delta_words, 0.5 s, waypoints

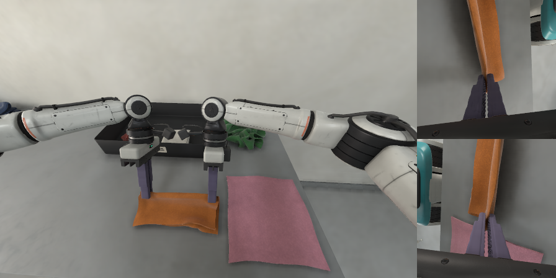R 11 415 190, -3 88 -48, 5 48 88, 6. L -190 415 201, -3 88 -47, -5 -48 -88, 5. Base. Head 6 43. Camera 476, 0 68 73, 100 0 0

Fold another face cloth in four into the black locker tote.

R right 2 down 24 away 28 tipnear 2 close 2 L right 2 down 24 away 28 tipnear 2 close 5 B500500500 E501500
